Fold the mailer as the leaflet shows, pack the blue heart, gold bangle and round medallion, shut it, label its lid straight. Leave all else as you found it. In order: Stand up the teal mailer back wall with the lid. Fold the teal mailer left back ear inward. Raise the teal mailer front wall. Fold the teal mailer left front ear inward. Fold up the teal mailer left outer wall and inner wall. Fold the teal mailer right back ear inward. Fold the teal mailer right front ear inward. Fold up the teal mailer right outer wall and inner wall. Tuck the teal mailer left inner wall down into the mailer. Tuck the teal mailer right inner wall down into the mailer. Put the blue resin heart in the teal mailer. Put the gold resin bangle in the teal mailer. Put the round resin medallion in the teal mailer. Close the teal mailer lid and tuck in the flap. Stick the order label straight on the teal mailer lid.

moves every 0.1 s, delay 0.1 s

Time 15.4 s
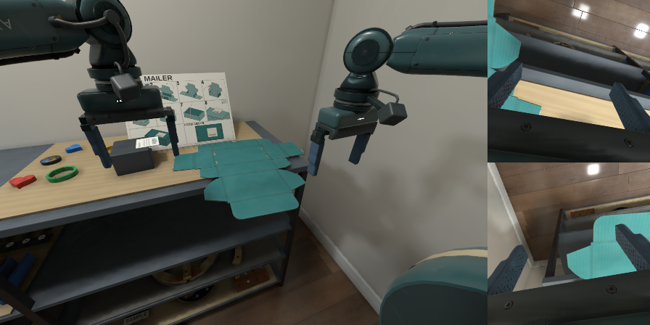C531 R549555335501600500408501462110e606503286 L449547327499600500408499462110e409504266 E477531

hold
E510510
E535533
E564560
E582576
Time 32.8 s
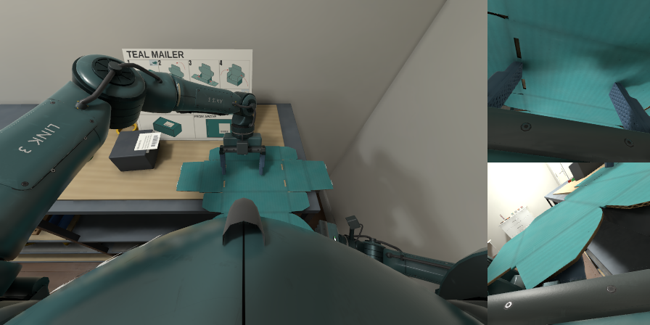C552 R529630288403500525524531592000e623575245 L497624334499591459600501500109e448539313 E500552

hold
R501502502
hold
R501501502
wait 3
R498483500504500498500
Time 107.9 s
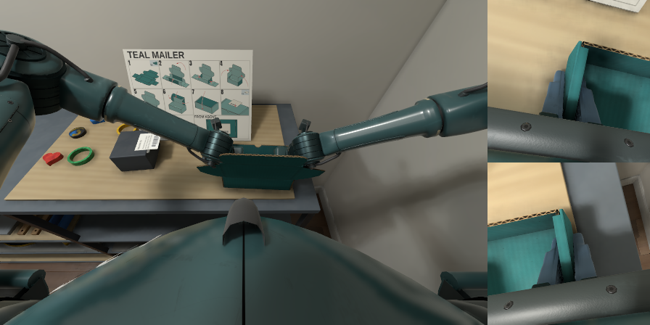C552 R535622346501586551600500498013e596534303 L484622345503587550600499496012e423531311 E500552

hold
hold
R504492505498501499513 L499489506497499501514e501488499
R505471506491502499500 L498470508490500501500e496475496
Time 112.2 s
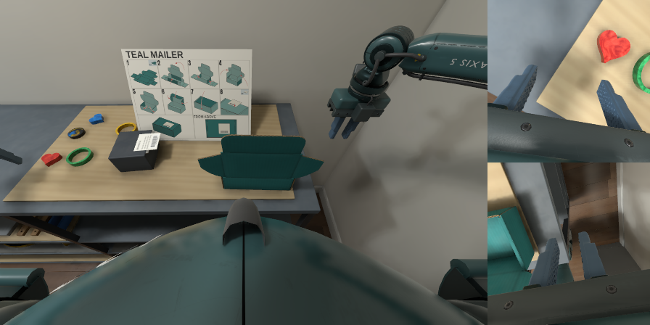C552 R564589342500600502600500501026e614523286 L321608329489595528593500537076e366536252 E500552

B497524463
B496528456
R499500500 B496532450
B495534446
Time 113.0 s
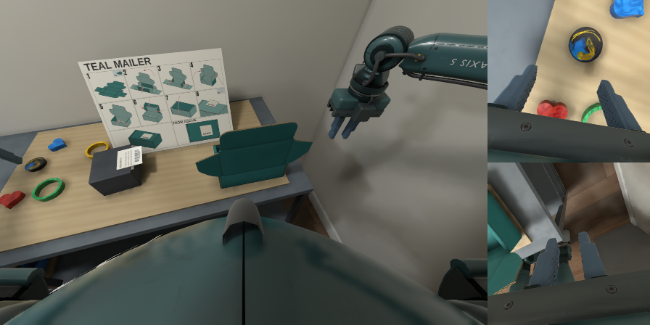C552 R564589342500600502600500501026e614523286 L322608329489595528593500537076e366536252 E500552

B496526458
B497521466
B498516475
B499509485
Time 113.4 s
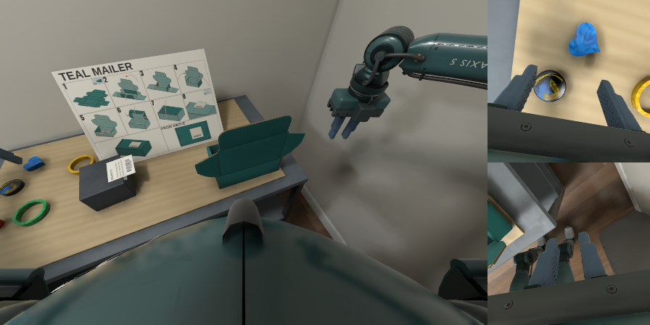C552 R564589342500600502600500501026e614523286 L322608329489595528593500537076e366536252 E500552

hold
hold
hold
hold
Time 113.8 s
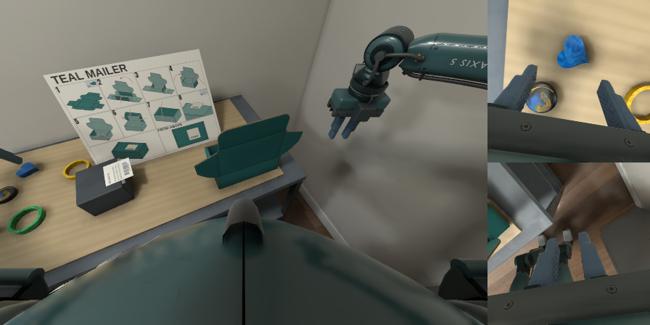C552 R564589342500600502600500501026e614523286 L321608329489595528593500537076e366536252 E500552

hold
hold
hold
L503508507500481500500
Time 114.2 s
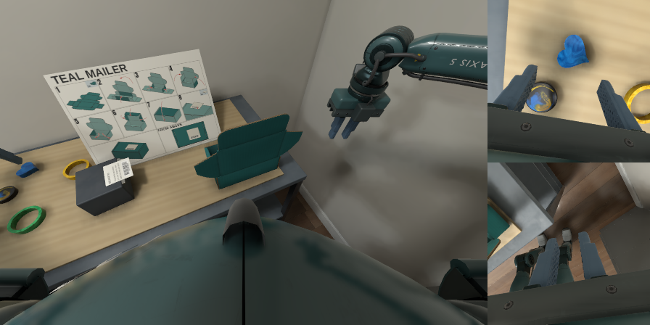C552 R564589342500600502600500501026e614523286 L322608329489595528593500537076e366536252 E500552

L505514513501466500500
L505511512501474501500
L502504504500490501500
L501500500500498500500
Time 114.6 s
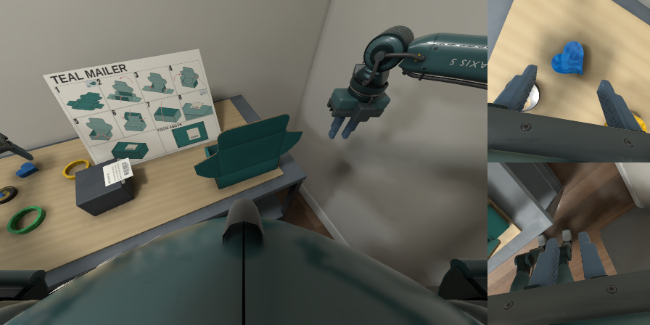C552 R564589342500600502600500501026e614523285 L323612333479595524575500566076e367536256 E500552

hold
L499502501
L497515503
L495527506
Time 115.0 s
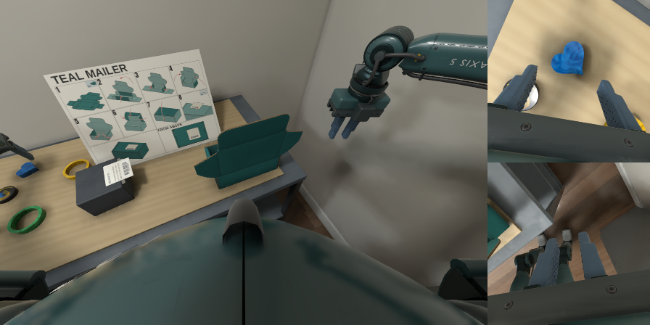C552 R564589342500600502600500501026e614523286 L323613333480595524575500566076e367537257 E500552

L494528506
L496521505500500500460
L498511503500500500460
L499503501500500500460
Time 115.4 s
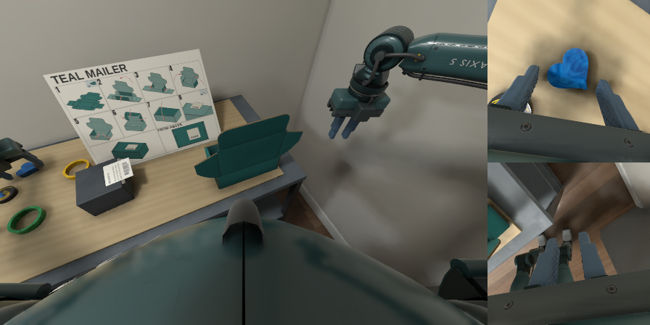C552 R564589342500600502600500501026e614523286 L321624335480595523575500566067e370541264 E500552

L500500500500500500460
L500500500500500500460
L500500500500500500490
L500500500500500500490
L500500500500500500490
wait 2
L500497500
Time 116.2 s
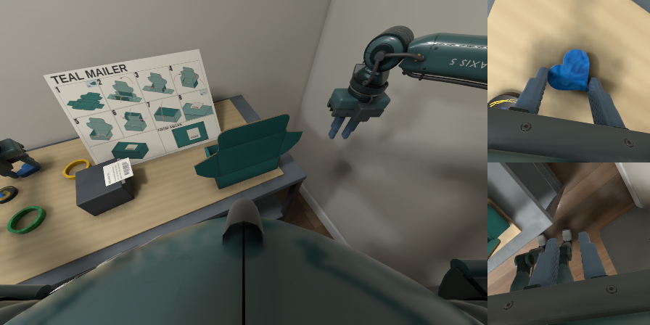C552 R564589342500600502600500501026e614523286 L321624335480595523575500566049e370542265 E500552

L501481498
L505464495
L517454490
L530454487499501499500
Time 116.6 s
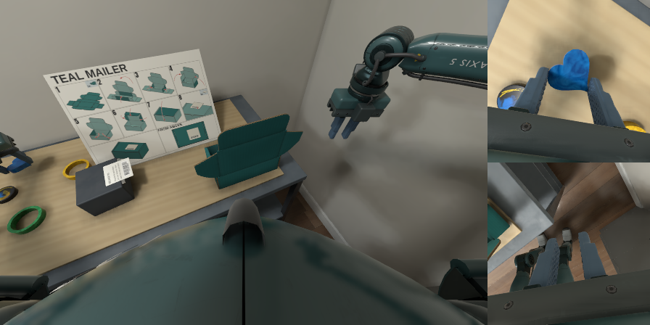C552 R564589342500600502600500501026e614523286 L323614334480595523575500566049e368538261 E500552

L546466492498502499500
L560480500497503498500
L567489505496503498500
L568491506496503498500
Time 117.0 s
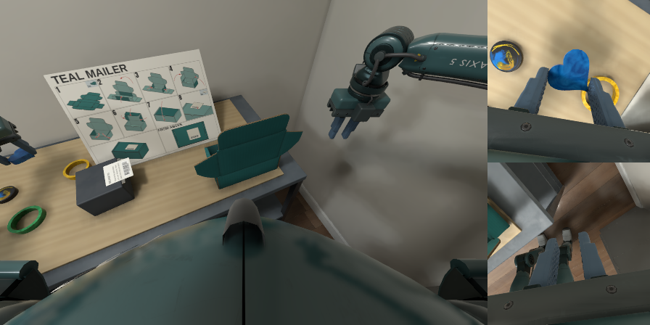C552 R564589342500600502600500501026e614523286 L344601332482596522577500564049e365535247 E500552

L569492506497504498500e503494510
L569492505497504497500e504491515
L569492505497504497500
L569493505497503498500
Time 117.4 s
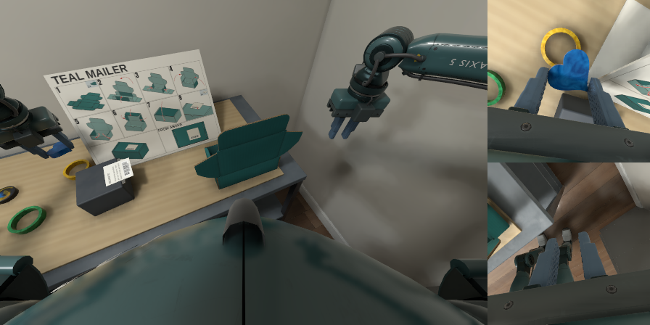C552 R564589342500600502600500501026e614523286 L373597334485597518580501560049e366533251 E500552

L569494506497503498500
L568495506497504497500
L567496505496504497500e516485536
L567496505497503498500
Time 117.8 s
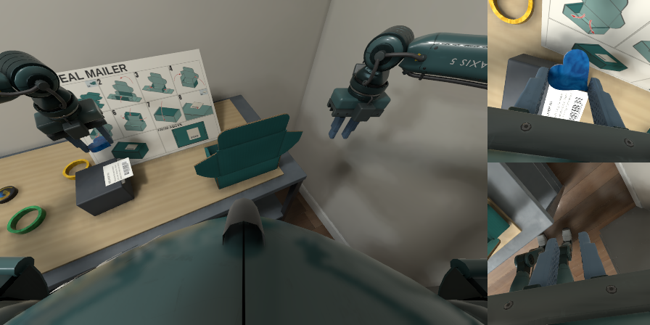C552 R564589342500600502600500501026e614523286 L402594336489598515583501555049e369529262 E500552

L566496505497503498500
L567499504497504498500
L566499505498504497500
L566500505498503497500e535491538
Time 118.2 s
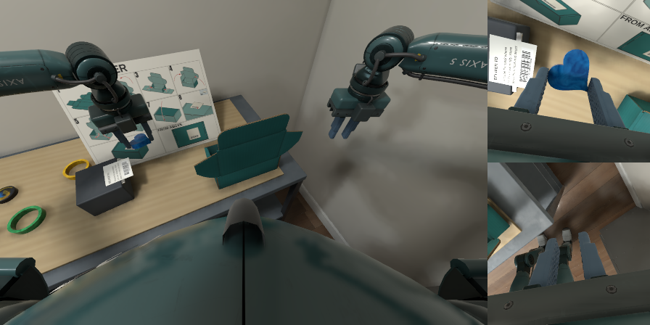C552 R564589342500600502600500501026e614523286 L430593338491599511586502551049e379524280 E500552

L565501505497503498500
L564502504497503498500
L564502504497503497500
L564502504498503497500
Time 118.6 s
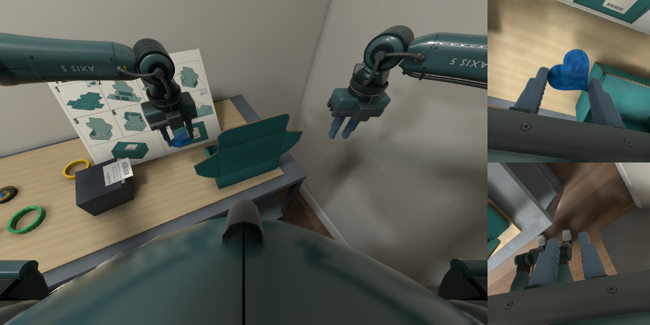C552 R564589342500600502600500501026e614523286 L457593340495600507588502547049e396521296 E500552

L564503504498504498500
L564504504498504498500
L563504504497503498500e554504518
L562504504497503498500
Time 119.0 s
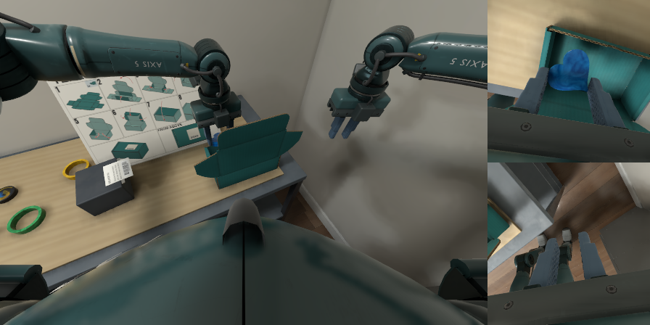C552 R564589342500600502600500501026e614523286 L484595342498600503590501543049e417524308 E500552

L554508503498503498500
L542512502499502498500
L523509502
L507504501
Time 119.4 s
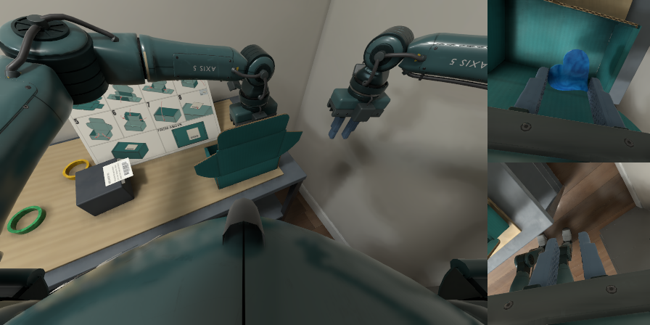C552 R564589342500600502600500501026e614523286 L505599344500600500592500540049e438527312 E500552

hold
hold
hold
hold
L499499500
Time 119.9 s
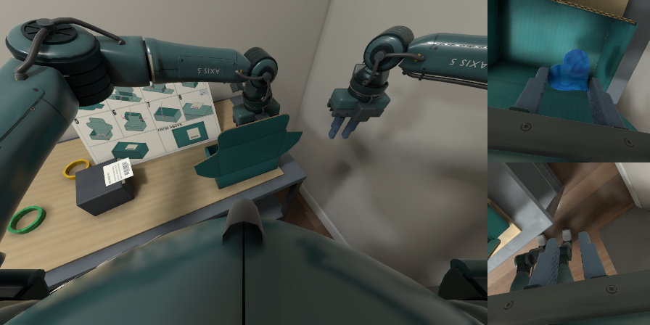C552 R564589342500600502600500501026e614523286 L506599344500600500592500540049e440528312 E500552

L499498501
hold
hold
hold
L499518500
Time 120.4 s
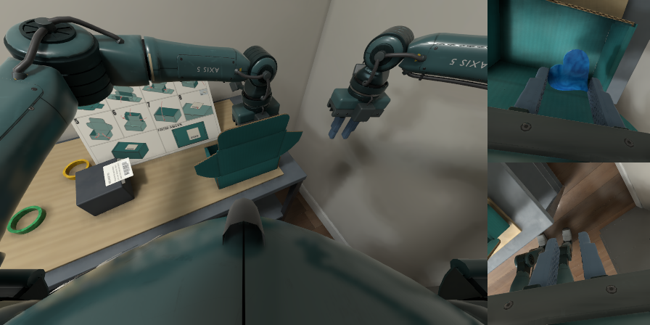C552 R564589342500600502600500501026e614523286 L505599344500600500592500540049e440528312 E500552

L499535500
L499543500
L499541500
L499532500
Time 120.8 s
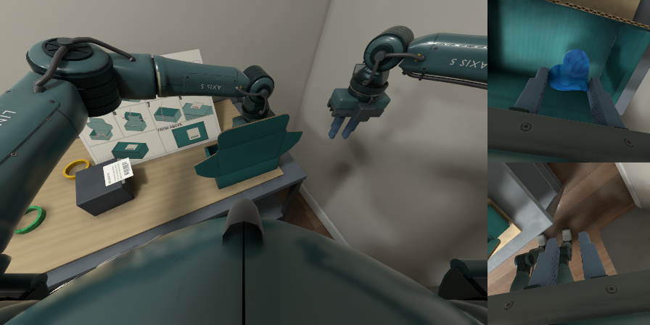C552 R564589342500600502600500501026e614523286 L505610344500600500592500540049e441535313 E500552

L500522500
L500516500
L500514500500500500510
L500510500500500500509
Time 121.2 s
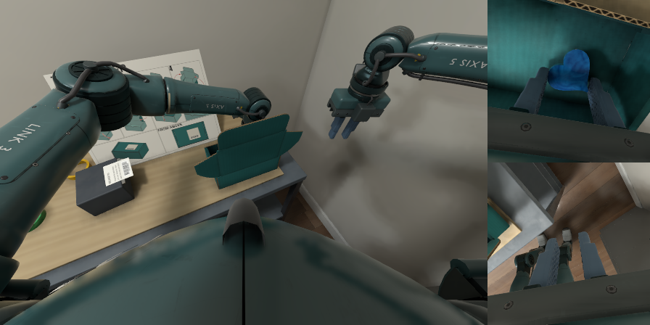C552 R564589342500600502600500501026e614523286 L505621344500600500592500540049e442541313 E500552

hold
hold
hold
hold
L500497500
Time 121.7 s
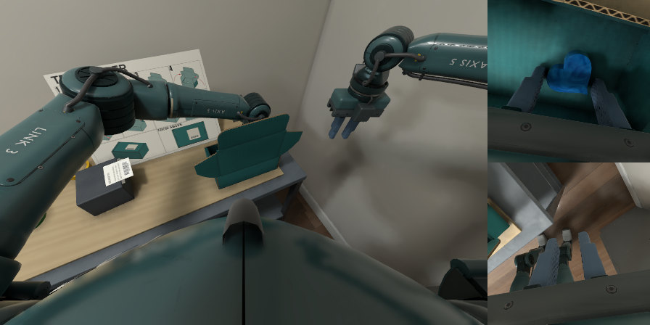C552 R564589342500600502600500501026e614523286 L505624344500600500592500540058e443542313 E500552

L500481500
L500462500
L499446500
L496439499499502500477
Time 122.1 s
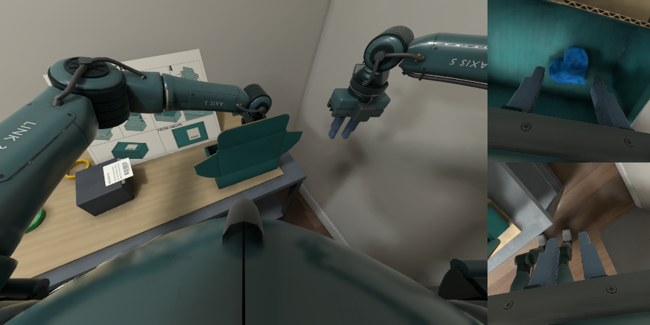C552 R564589342500600502600500501026e614523286 L505616344500600500592500540058e441538313 E500552

L478445498499507500500
L459455496500513500500
L446464495500517500500
L442468495500519501500
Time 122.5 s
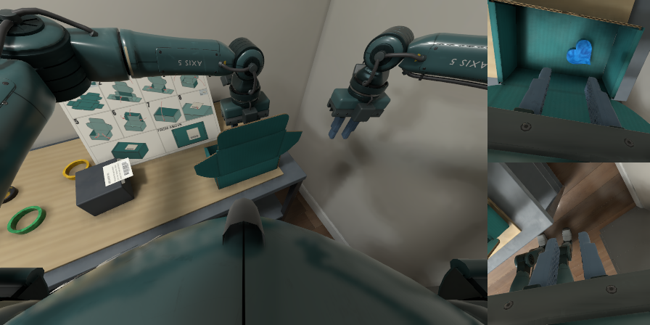C552 R564589342500600502600500501026e614523286 L496593343500600500595500530039e429525311 E500552

L441470495500520501500e449485480
L441471494499521500500e451486476
L439473494499521500500
L438476494500520501500
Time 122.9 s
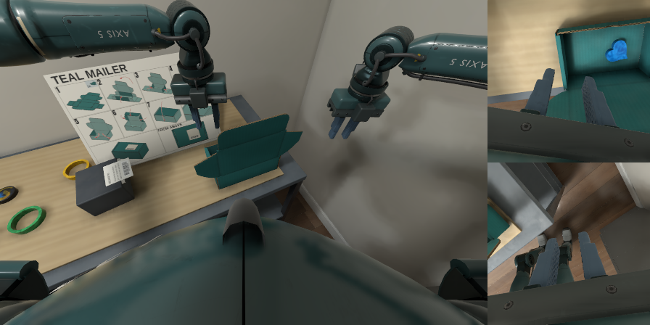C552 R564589342500600502600500501026e614523286 L468578340501600500600499498035e402518299 E500552

L437482494500520501500
L436488494500521501500
L436496494499522500500
L437502494499521500500
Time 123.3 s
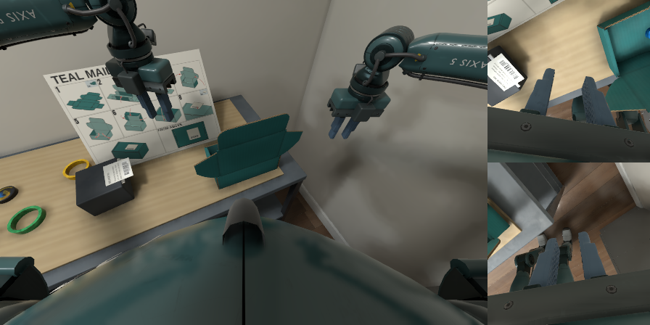C552 R564589342500600502600500501026e614523286 L445571338500600500596500472035e388519289 E500552

L437510494500521501500e471512466
L439516494500521501500e474512465
L441522494500520501500
L444528495500519501500
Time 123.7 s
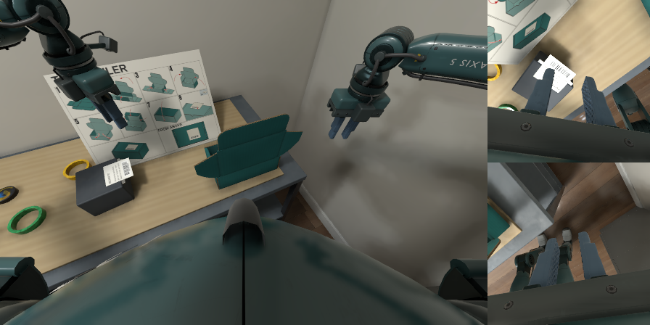C552 R564589342500600502600500501026e614523286 L419575335500600500583500444035e376524274 E500552

L446532495500518500500
L448534495500517500500
L449535495500517501500
L450536495500517501500
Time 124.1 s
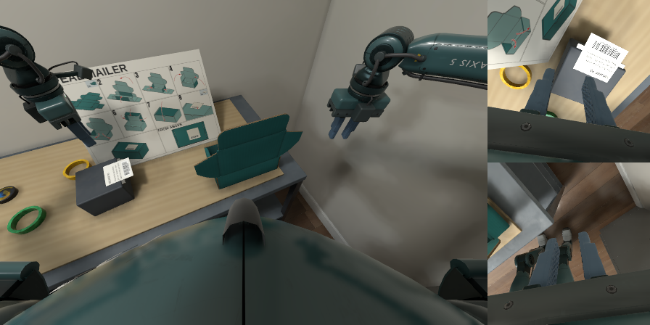C552 R564589342500600502600500501026e614523286 L395588333501600500565499424035e369531263 E500552

L450536495500517500500
L450536495501517500500
L451536495501517501500
L454534495500516501500
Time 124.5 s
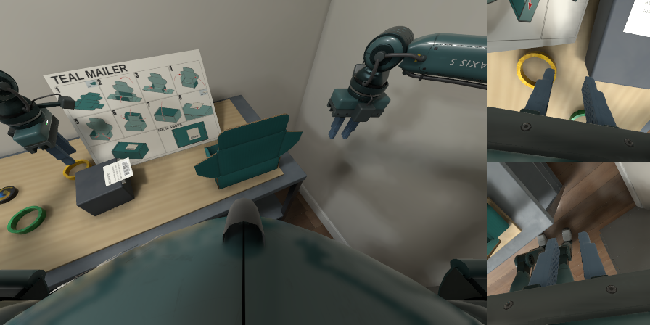C552 R564589342500600502600500501026e614523286 L374603330501600500544500410035e367536257 E500552

L471521498500510500500e500501503
L490507500
hold
L501499500500500501500
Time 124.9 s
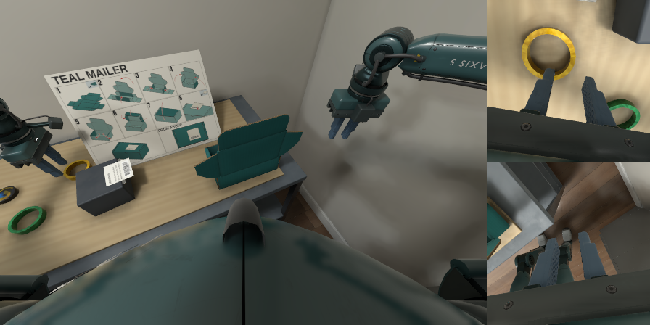C552 R564590342500600502600500501026e614524286 L361613329501600500530500405035e367537258 E500552

hold
L501500500
L501502500
L503515500
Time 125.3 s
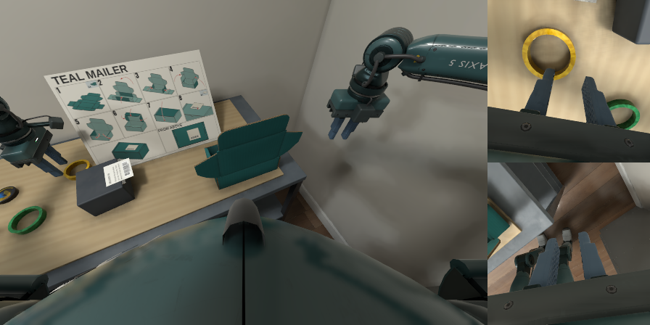C552 R564590342500600502600500501026e614524286 L361613329500600500530500405035e367537258 E500552

L505528501
L504529501
L502522501500500500464
L501512500
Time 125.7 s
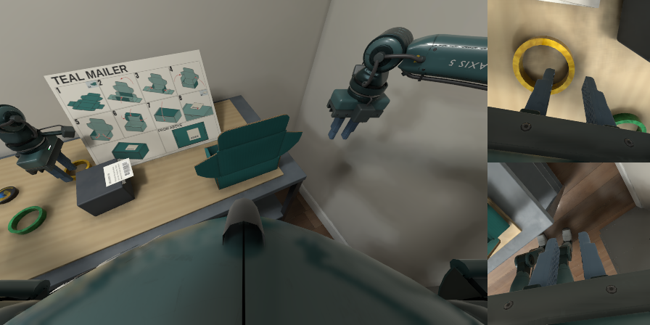C552 R564590342500600502600500501026e614524286 L363622329500600500530500405035e368539260 E500552

hold
hold
hold
hold
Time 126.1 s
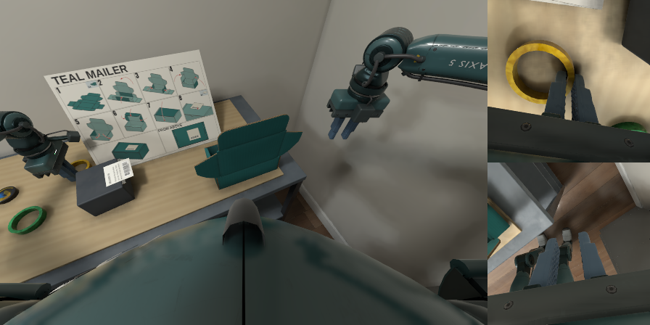C552 R564590342500600502600500501026e614524286 L363625329500600500530500405006e369540261 E500552

hold
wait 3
L500497500
L500481500
L501462500500499500500
